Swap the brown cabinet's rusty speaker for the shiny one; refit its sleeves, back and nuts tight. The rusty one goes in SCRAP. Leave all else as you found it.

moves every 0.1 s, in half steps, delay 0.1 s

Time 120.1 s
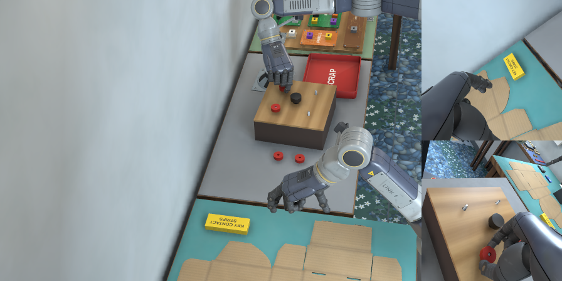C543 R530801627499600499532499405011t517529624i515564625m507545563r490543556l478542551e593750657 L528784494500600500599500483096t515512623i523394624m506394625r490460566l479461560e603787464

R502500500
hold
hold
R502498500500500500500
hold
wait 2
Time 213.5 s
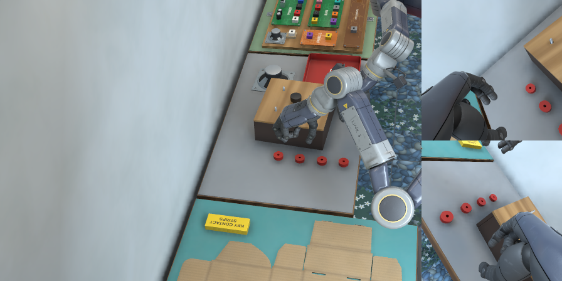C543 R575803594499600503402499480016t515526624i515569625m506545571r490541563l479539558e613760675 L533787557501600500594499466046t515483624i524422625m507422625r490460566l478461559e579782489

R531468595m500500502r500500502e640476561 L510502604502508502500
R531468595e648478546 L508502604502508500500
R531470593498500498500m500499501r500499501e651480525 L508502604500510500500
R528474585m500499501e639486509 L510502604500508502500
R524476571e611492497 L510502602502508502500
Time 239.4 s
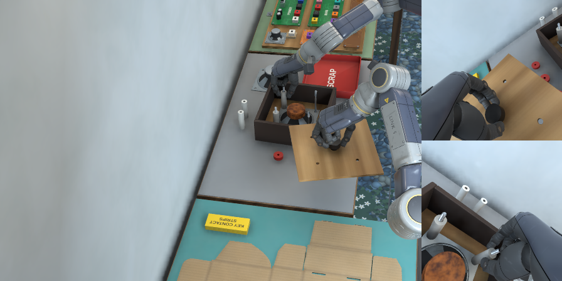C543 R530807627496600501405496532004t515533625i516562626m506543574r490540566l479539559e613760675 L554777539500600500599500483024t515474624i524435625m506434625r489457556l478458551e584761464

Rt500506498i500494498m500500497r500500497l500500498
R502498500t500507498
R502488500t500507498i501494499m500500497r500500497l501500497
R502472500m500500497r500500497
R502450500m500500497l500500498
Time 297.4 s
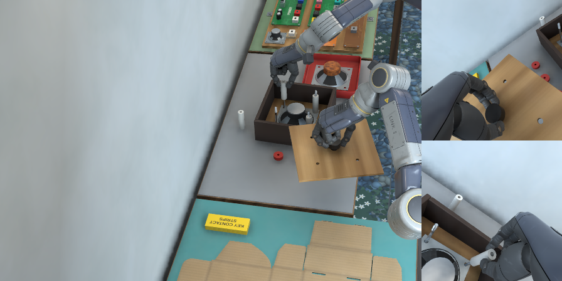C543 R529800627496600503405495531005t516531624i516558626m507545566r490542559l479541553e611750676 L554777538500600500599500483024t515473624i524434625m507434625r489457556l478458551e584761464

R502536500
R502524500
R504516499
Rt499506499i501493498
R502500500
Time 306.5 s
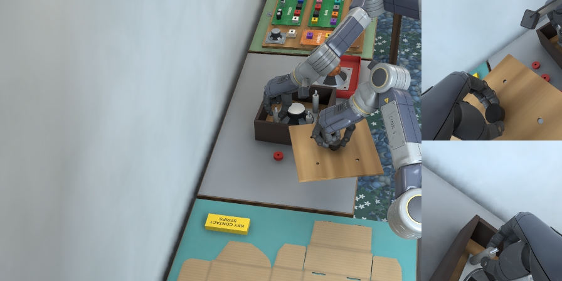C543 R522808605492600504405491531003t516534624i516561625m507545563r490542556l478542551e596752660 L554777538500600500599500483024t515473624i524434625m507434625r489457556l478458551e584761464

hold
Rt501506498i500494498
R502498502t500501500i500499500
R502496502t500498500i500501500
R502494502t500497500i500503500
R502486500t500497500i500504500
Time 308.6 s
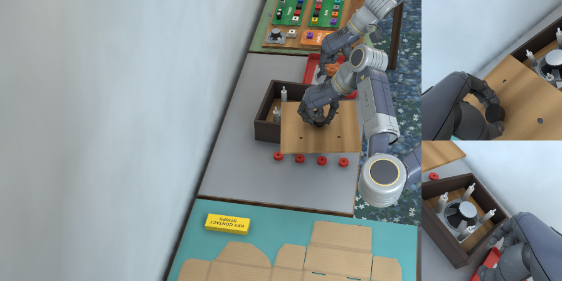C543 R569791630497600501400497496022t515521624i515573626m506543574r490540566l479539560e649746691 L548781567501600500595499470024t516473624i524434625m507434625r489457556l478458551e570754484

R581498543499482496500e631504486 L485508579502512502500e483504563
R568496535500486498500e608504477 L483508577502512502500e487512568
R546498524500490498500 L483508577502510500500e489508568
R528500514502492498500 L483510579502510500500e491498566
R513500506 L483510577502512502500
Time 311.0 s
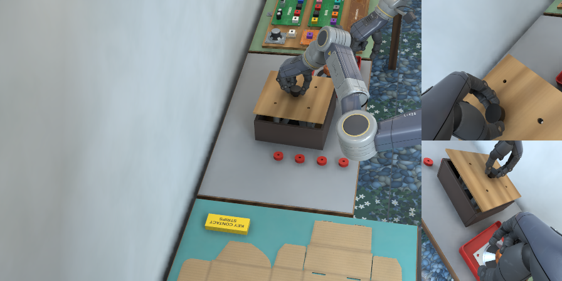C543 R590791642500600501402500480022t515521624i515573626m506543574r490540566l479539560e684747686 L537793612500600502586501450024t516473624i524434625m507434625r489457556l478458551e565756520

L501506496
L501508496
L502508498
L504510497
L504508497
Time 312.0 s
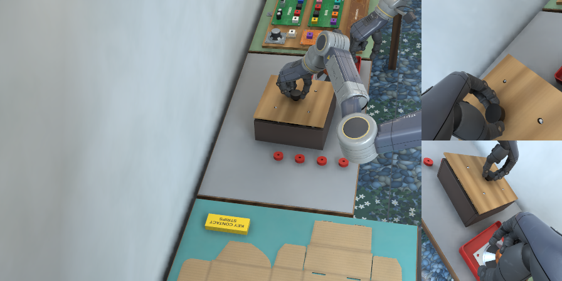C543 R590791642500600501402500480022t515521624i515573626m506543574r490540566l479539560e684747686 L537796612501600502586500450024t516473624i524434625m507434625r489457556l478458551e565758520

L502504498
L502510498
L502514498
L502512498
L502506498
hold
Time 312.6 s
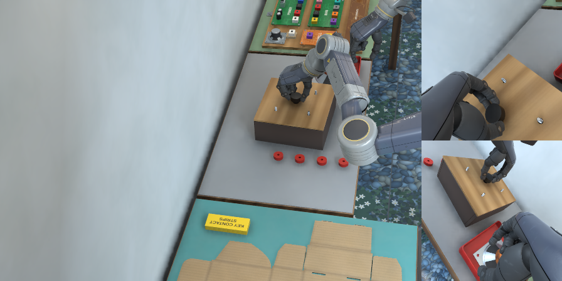C543 R590791642500600501402500480022t515521624i515573626m506543574r490540566l479539560e684747686 L537799612501600502586500450024t516473624i524434625m507434625r489457556l478458551e566760519

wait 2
Lt501484496i498510497m499507498
Lt500494499i499503499m500502499
L502496498t500501500i500499500m500499500
L502494498t500502500i500498500m501498500
L502486498t500503500i500497500m500497500
L503474495t500500499i500500499m500500499
L508458483t500504500i500495500m500496500r500500501l500500501
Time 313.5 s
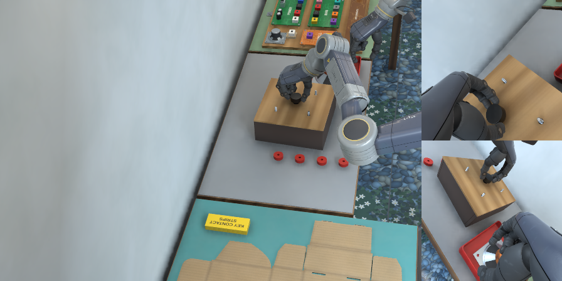C543 R590791642500600501402500480022t515521624i515573626m506543574r490540566l479539560e684747686 L537798612501600502587500450030t515476625i524432625m507431625r489457556l478458551e566760520

R501498496 L511450466500498500500t500512500i500487500m500487500r500500502l500502504e493474477
R498502486 L518458439500492500500t500520500i500479500m500479500r500502506l501503504e494480454
R494504475500500500500 L524474412500488500500t500522500i500479500m500478500r500501504l501501504e500500431
R485510452 L528482399500488500500i500486500l501500503e506504424
R478516430 L530484399498488500500t500507500r500500502l500500503
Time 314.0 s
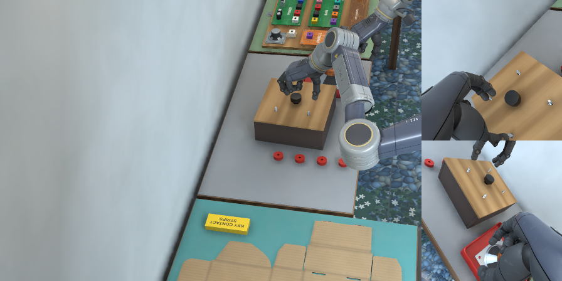C543 R589792639500600500402500480022t515521624i515573626m506543574r490540566l479539560e681747687 L541788599501600502589500454070t515495625i524410625m507410625r490459561l478461555e565756509

R474522415 L528486399498486500500
R471524405 L529484401498486498500r500500502l500500502
R470524401 L531484401498488498500r500500502e523504422
R470524399 L530484399498488498500l501500501e529502419
R470524399 L530484399498486500500r500500502l501500501e534502425
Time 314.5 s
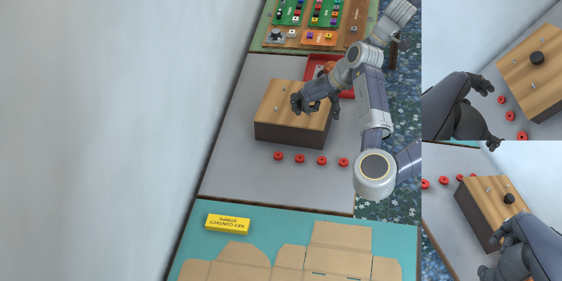C543 R582798616500600500402500480022t515521624i515573626m506543574r490540566l479539560e646751690 L549783572500600501594500466084t515503625i524404625m507404625r490459564l478461559e569758487

R470522399e356522437 L531484401500486500500r500501501e542506423
R472524399e370522425 L531484401500488498500e550502422
R472524399e387524415 L529484403498488498500r500501501e555480416
R470524399e402524409 L526486414498488500500e558478423
R470524403e419520408 L524488428498490500500e554494442
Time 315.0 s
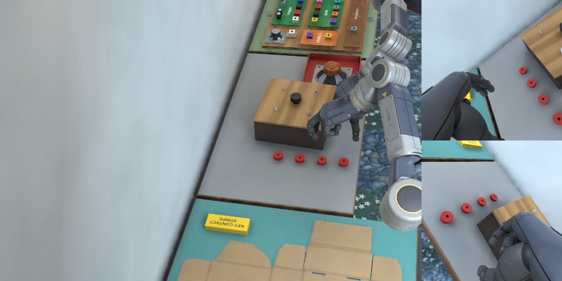C543 R573805588500600501402500480022t515521624i515573626m506543574r490540566l479539560e608758672 L556779544500600501598500478084t515503625i524404625m507404625r490460566l479461559e582757465

R474522413e438516416 L517490449e543496460
R480518426e456512427 L510494470500498498500e529490474
R487512449e473508451 L505496489500498498500e510490488
R492506471 L504498499
R496502488
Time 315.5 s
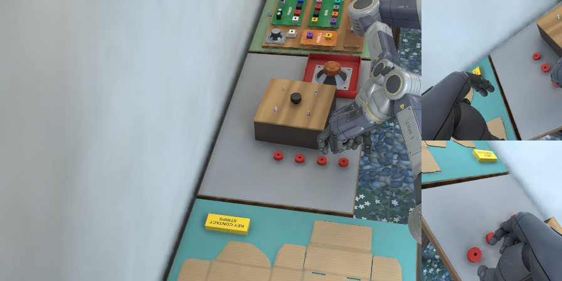C543 R566811566500600501402500480022t515521624i515573626m506543574r490540566l479539560e592762650 L560777531500600500599500483084t515503625i524404625m507404625r490460566l479461559e593755454

hold
hold
hold
hold
L501500504
R503498504
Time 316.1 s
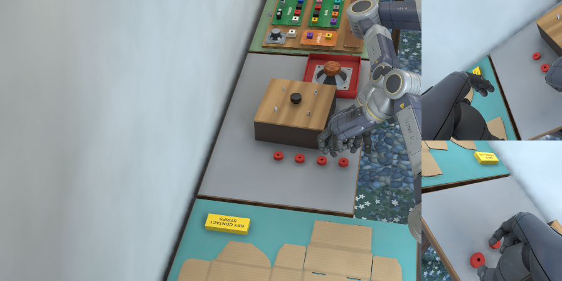C543 R565811565500600501402500480022t515521624i515573626m506543574r490540566l479539560e591762649 L560777532500600500599500483084t515503625i524404625m507404625r490460566l479461559e592755454

hold
L502498502
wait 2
R502510502
R502520502
R503530504498500498500
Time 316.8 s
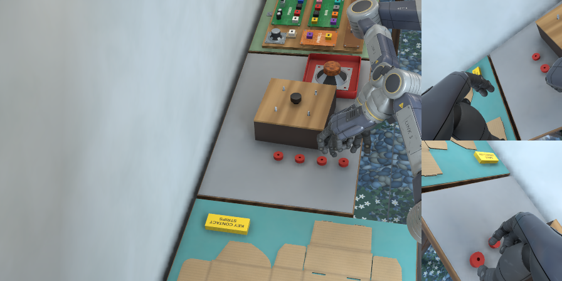C543 R565812565500600501402500480022t515521624i515573626m506543574r490540566l479539560e592763649 L560777532500600500599500483084t515503625i524404625m507404625r490460566l479461559e592755455

R503538504
R502532502e506514501
R502522500e502506500
R504512499e500502500
Re500502500
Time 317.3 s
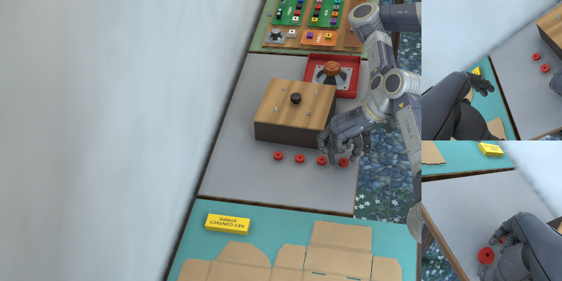C543 R565820565500600500402500480022t515521624i515573626m506543574r490540566l479539560e593767650 L560777532500600500599500483084t515503625i524404625m507404625r490460566l479461559e592754455

hold
hold
Rt500504500i500495500
Rt500505500i500494500
Rt500505500i500494500
Rt500504500i500494500
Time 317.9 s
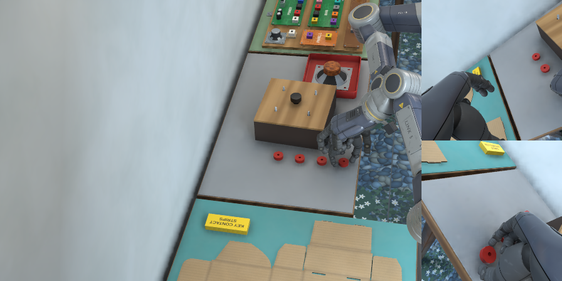C543 R565821565500600500402500480017t515524624i515569626m506543574r490540566l479539560e593767650 L560777532500600500599500483084t515503625i524404625m507404625r490460566l479461559e592755455

Rt499504500i500494500
Rt499501500
Rt501504499i501495498
Rt501509498i501491497m500500498r500501498l500500498
R500498502t502513497i502489497m500500497r500500497l501500497
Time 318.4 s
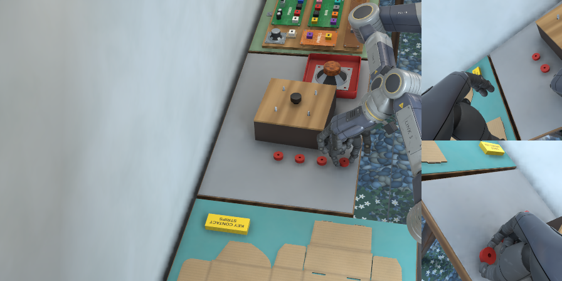C543 R565821565500600500402500480013t515526625i515564626m506543574r490540566l479539560e593767650 L560777532500600500599500483084t515503625i524404625m507404625r490460566l479461559e592755455

R500490502m500500497
R502476502t502513497i502489497m500500497r500500497l501501497
R501458504m500500497r500500497
R497440508m500500497l500500498e493468507
R490434518500496500500m500500497r499500497l500500498e499460518
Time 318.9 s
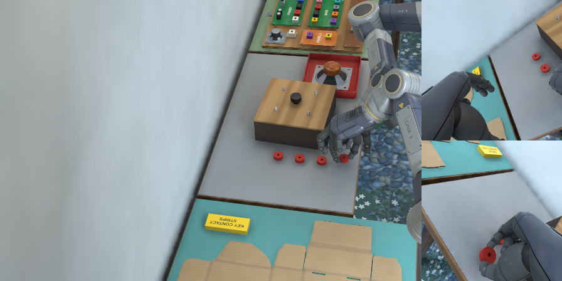C543 R565816565500600500402500480011t515527624i516564626m506543569r491540561l479540555e593765650 L560777532500600500599500483084t515503625i524404625m507404625r490460566l479461559e592755455

R485436524500486500500
R484450527500464500500m500500497r500501497l500500498
R486466526500440500500
R484476529500430500500m500500497l500501498e543476563
R482478531500430500500m500501498r499501499
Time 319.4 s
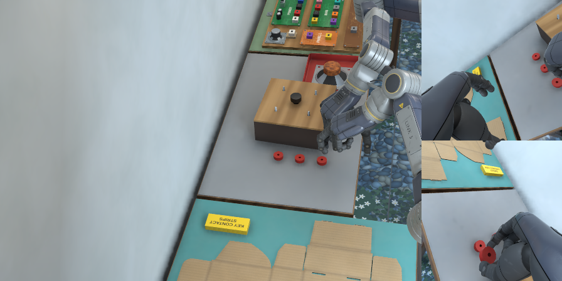C543 R561801571501600500411501454011t515527624i516564626m506543565r490541558l479540552e598756661 L560777532500600500599500483084t515503625i524404625m507404625r490460566l479461559e592755455

R478480533500430500500
R477482536498430500500
R475484538498430500500r500502499l500501500
R475486538500428500500
R475488538500428500500
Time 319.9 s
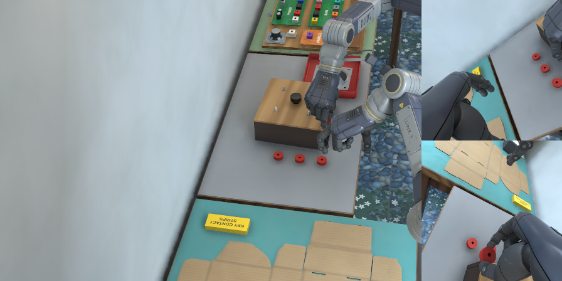C543 R554796581501600500458500409012t515527624i516564626m506544563r490542556l478541551e605755670 L560777532500600500599500483084t515503625i524404625m507404625r490460566l479461559e592755455

R475486538500428500500e472498470
R477486538500426502500e462486461
R477486538500428502500e457482452
R478488533500438500500e461482451
R482490529500448500500e465476454
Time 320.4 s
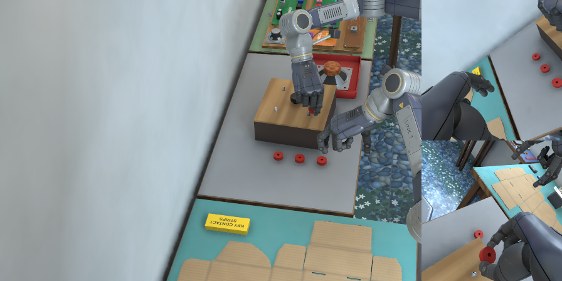C543 R547792591500600500526500403012t515527624i516564626m506544563r490543556l478542551e596754660 L560777532500600500599500483084t515503625i524404625m507404625r490460566l479461559e592754455

R487492520500462502500
R494494513502476502500
hold
R500500502500498500500
R502500502
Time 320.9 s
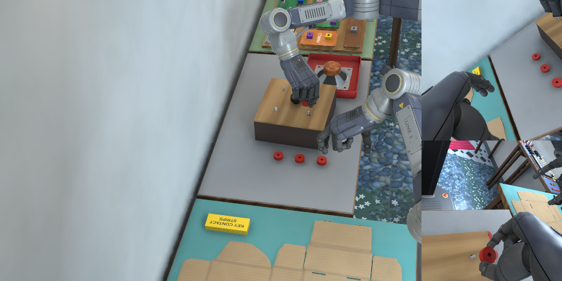C543 R543791596500600500554500416012t515527624i516564626m506544563r490543556l478542551e591750653 L560777532500600500599500483084t515503625i524404625m507404625r490460566l479461559e592754454

hold
hold
R504504501
R508510503500500502500t503512497
R510516503
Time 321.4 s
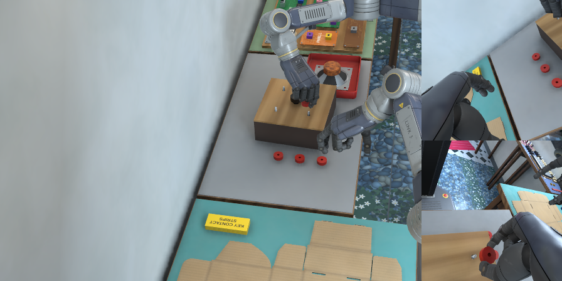C543 R543792596500600500555500416012t515527624i516564626m506544563r490543556l478542551e591751653 L560777532500600500599500483084t515503625i524404625m507404625r490460566l479461559e592754454

R512522502500500502500
R510520503500500502500
R506514503
R502508502
hold
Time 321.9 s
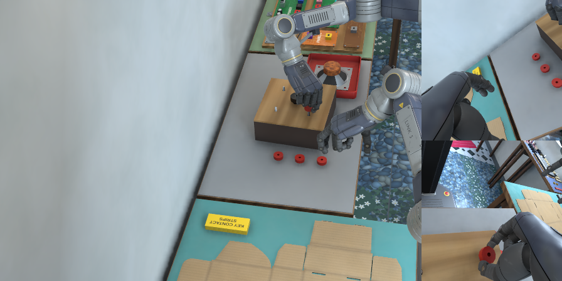C543 R545797597499600500555501416012t517527624i516564626m506544563r490543556l478542551e593754655 L560777532500600500599500483084t515503625i524404625m507404625r490460566l479461559e592754454

hold
hold
R502502500500500502500
R502506498
R502510500
R502510500
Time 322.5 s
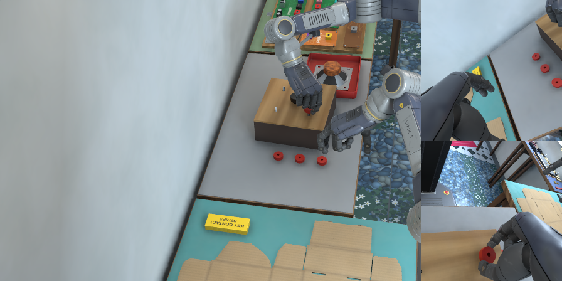C543 R545798597498600500555501416012t517527624i516564626m506544563r490543556l478542551e593755655 L560777532500600500599500483084t515503625i524404625m507404625r490460566l479461559e592754454

hold
hold
hold
R500504502t500513497
R501508504500502498500
R500506502497516496500e505500509
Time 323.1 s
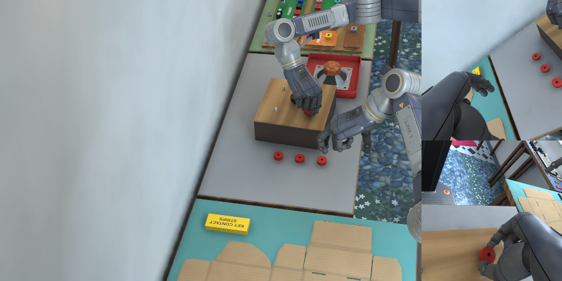C543 R545800597498600500555501416011t517528624i516564626m506544563r490543556l478542551e593756655 L560777532500600500599500483084t515503625i524404625m507404625r490460566l479461559e592754454

R500500502498536498500
R500500502500566500500t501511497
R500502502500594502500
R500500502500604502500e566514567
R500500502498604500500
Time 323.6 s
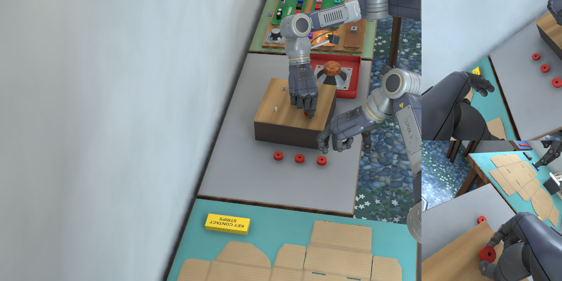C543 R545800597499600501499501400011t516528624i516564626m506544563r490543556l478542551e602759665 L560777532500600500599500483084t515503625i524404625m507404625r490460566l479461559e592755455

R500500502498596500500e547486544
R502500502498588500500
R502500502500584500500t502512497i501487496e517484518
R502500502500582500500
R502502502500582500500
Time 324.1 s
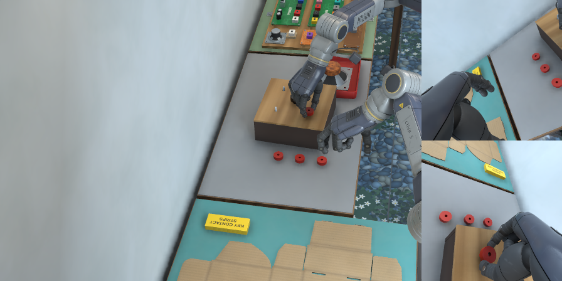C543 R545800597500600500423500436011t516528624i516564626m506544563r490543556l478542551e612756676 L560777532500600500599500483084t515503625i524404625m507404625r490460566l479461559e592755454

R502502502500584500500
R502500500500590500500i502486496
R502500500500596500500t502513497e439502442
R502500500500604500500
R502500500500608500500e432508415
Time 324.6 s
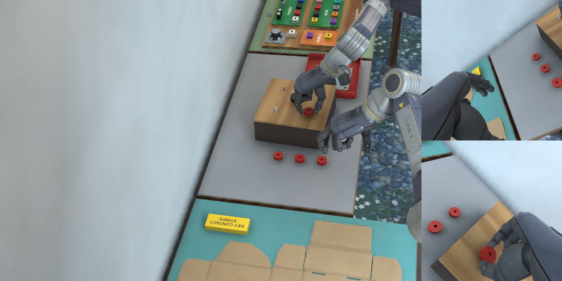C543 R545800597500600500401500517011t516528624i515564626m506544563r490543556l478542551e603755668 L560777532500600500599500483084t515503625i524404625m507404625r490460566l479461559e592754455

R502502500500608500500e434492406
R504502499500600498500t502512497i502488497e444464415
R504500499500580498500t502511497e461456437
R502500500500548498500t501507498i500493498e476458457
R502500500502506500500t501501500i500498500e493462491
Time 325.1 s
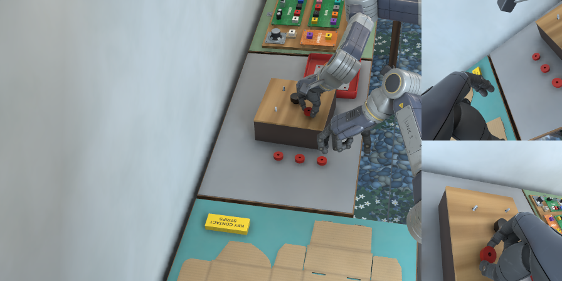C543 R545800597499600500450500586011t515528624i516564626m506544563r490543556l478542551e588750647 L560777532500600500599500483084t515503625i524404625m507404625r490460566l479461559e592754455

R502500500500464500500t501499500i500501500e510472525
R502500502500424498500t501497500i500502500
R502500502500400498500t500496500i500502499e546484582
R502498502500394500500t499494500i500505499m500500502r500499501l500499501
R504498501500394502500t499497500m500499506r500500503l500500503e569490589
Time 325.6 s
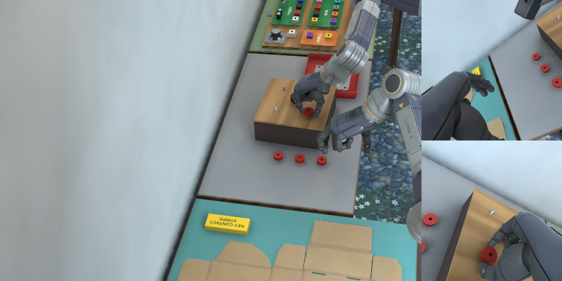C543 R545800597500600500410500544017t516524624i515567626m506544563r490543556l478542551e593742657 L560777532500600500599500483084t515503625i524404625m507404625r490460566l479461559e592755455

R504498501500398502500i500503500m500498507r500499504l500499504
R502498502500406500500m500499507r500497504l501497504
R500498500498416500500m500500505r500498504l501498504e546500540 Le500500498
R500498500498424500500m500500502r500498504l501499503
R500498502498428500500m500501502r500500502
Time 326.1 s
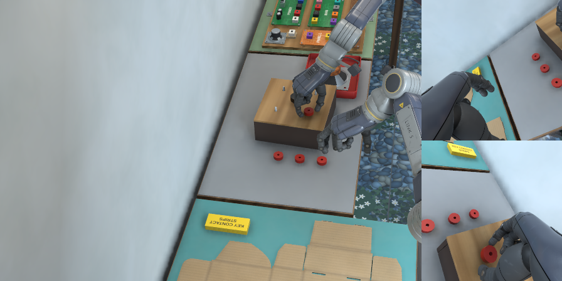C543 R545801597500600501409500458021t515522624i515572625m506543573r490540562l478539557e609741674 L560777532500600500599500483084t515503625i524404625m507404625r490460566l479461559e592754454

R498496502498428500500r500500502l500500502
R500498500500428500500r500500502
R500498500500426502500r500500502e488558486
R502498500500416502500e473574467
R502500500500406500500
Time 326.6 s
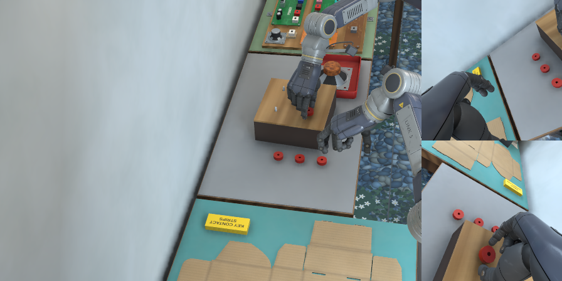C543 R544800597499600500458500409021t515522624i515572625m506544574r490540566l478539560e610750675 L560777532500600500599500483084t515503625i524404625m507404625r490460566l479461559e592754454

R502502500502398500500
R502500500502394502500t500503500i500498500e431492427
R504498499500410500500t500505500i500495500
R502498500500434500500t500505500
R502498502500474502500t500504500i500495500
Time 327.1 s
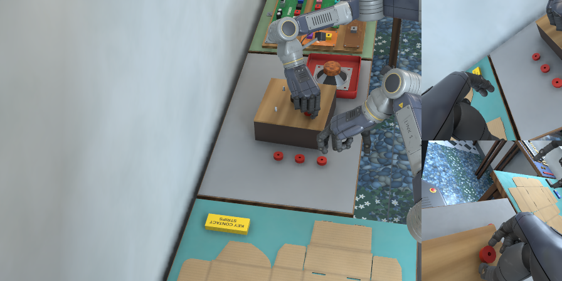C543 R545800597500600499545499411016t515525624i515569625m506544574r490540566l478539560e596756659 L560777532500600500599500483084t515503625i524404625m507404625r490460566l479461559e592754454

R502498502502516502500t500504500i500495500e508496513
R503500504502558500500t500503499i500497499
R502500502500590500500t501507498i501493498m500500498r500501498l501500498e558512569
R502500502498602500500t502512496i502488496m500500497r500500497
R502498502498602500500t502513496m500500497r500500497l501500497
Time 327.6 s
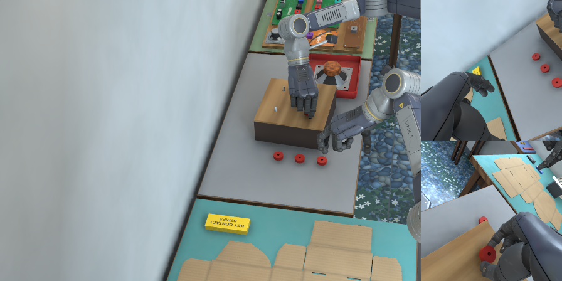C543 R545800597500600501504501400011t514528624i515565625m507544573r490540565l479539558e601756665 L560777532500600500599500483084t515503625i524404625m507404625r490460566l479461559e592754454

R502498502498596502500i502487496m500500497r500500497e549480548
R502498500500586502500m500500497r500500497l501500497
R504498499500580500500t503512497m500500497r500500497e517472518
R502498500498580500500m500500497r500500497l500500498
R504498499498578500500m500500497r500501497l500500498
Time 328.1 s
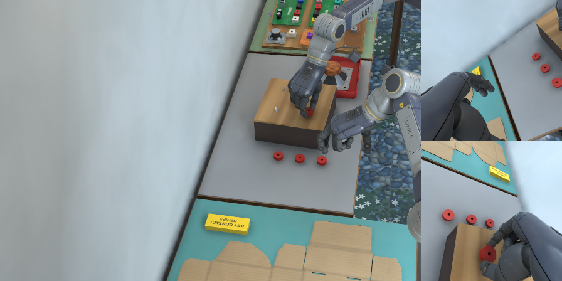C543 R545800597500600500427500432010t514529624i516565625m507544568r490540560l479539554e612752676 L560777532500600500599500483084t515503625i524404625m507404625r490460566l479461559e592754454

R504498499500578500500
R502498498500586500500m500500497l500501498
R502498498500594500500r499501499
R502498498500600500500e435502436
R502498498502606500500t504513497m500501499r500501499l500501499
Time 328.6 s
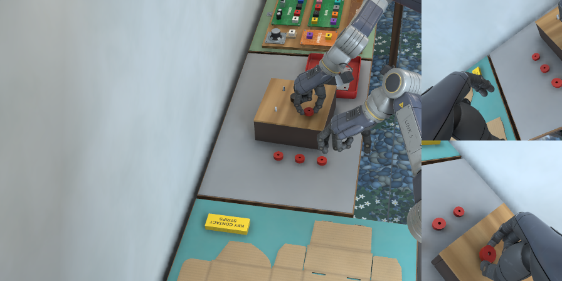C543 R545801597500600499400500507010t514529624i516565625m507544564r490541557l479540552e605749670 L560777532500600500599500483084t515503625i524404625m507404625r490460566l479461559e592754454

R500498498502608500500e430510407
R502498498502608500500e438492406
R502498498502590500500i501488497r499501499l500501500e453466422
R502498498502568500500e470464444
R502496500500540500500e483476464
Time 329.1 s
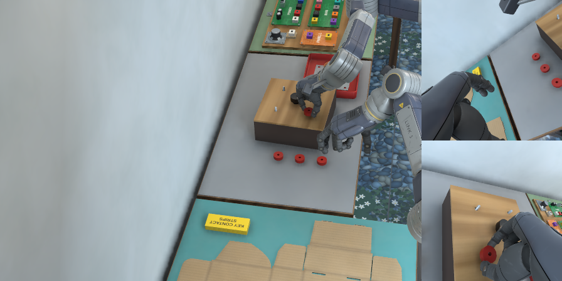C543 R545800597499600500446500584011t514529624i515564625m507545563r490542556l478542551e588747648 L560777532500600500599500483084t515503625i524404625m507404625r490460566l479461559e592754454

hold
hold
hold
R500498498500486498500t504511497i502489497r500501500e503472504
R500498498502464498500t502505499i501495499
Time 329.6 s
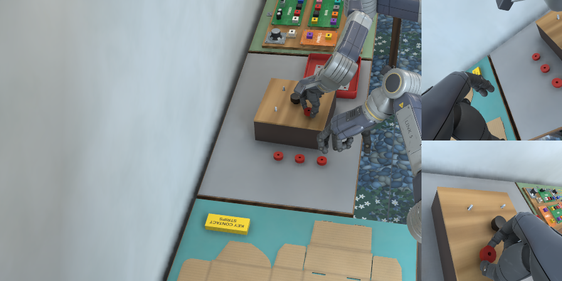C543 R545800597499600500454500589011t514529624i515565625m507545563r489542556l478542551e586744644 L560777532500600500599500483084t515503625i524404625m507404625r490460566l479461559e592754454

R500498500500432500500t500499500i500501500r500499500e525470549
R500498500500406498500t499498500i500502500r500499500
R502498502502394498500t499497500i500503500
R502498502500392500500t499496500i500503500
R505498503500398500500t499496500i500504500m500499504r500500503l501498502e568502581
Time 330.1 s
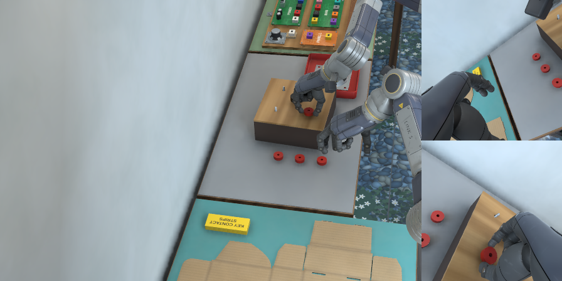C543 R544800597500600500405500531016t515525624i515568625m507545563r490542556l478542551e595737659 L560777532500600500599500483084t515503625i524404625m507404625r490460566l479461559e592755455

R504500501500406500500t500497500m500498507r500499504l500499503
R502500502500414500500m500498507r500497504l501498505e549502546
R500500500498424500500m500500506r500499505l500499504
R500500502498430500500m500501504r500500504l500500502
R500500502498430500500m500500502r500501503l500500502
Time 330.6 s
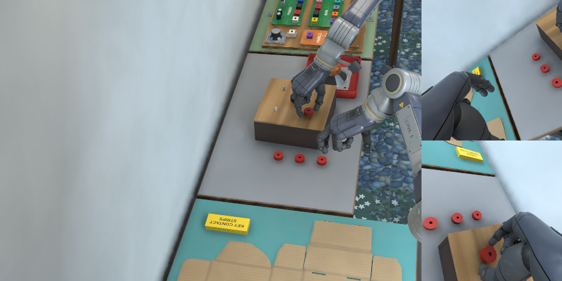C543 R545800597500600501413500451020t514522624i515572625m507543572r490540563l478539557e609738675 L560777532500600500599500483084t515503625i524404625m507404625r490460566l479461559e592754454

R500498502498430500500m499500502r500500502
R500496500500430502500r500500502l501500502e495558495
R502498498500424502500e481584476
R502500498502412500500e466588456
R502500502502402500500l500499501
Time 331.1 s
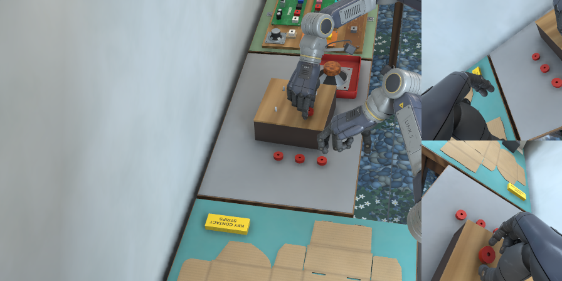C543 R544800597500600500465500406020t514522624i515572626m506543574r490540566l479540559e610752674 L560777532500600500599500483084t515503625i524404625m507404625r490460566l479461559e592754454

R504500501500396500500
R502500500500400500500t501505500i500495500
R502498500500420502500e442478435
R502498500500448502500i500494500
R502498502502490502500t500504500i500495500
